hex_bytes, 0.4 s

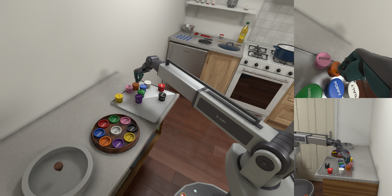R -13 625 1035, 0 100 0, -67 0 74, 0, tips 16 46 121, 24 53 121, 7 50 122, -9 30 73, -17 31 63. Camera 1565, 5 60 80, 100 -9 0

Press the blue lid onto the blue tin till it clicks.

72E62E826800800801FFF8008008008008008008008008008037ED7C38087FD7CD
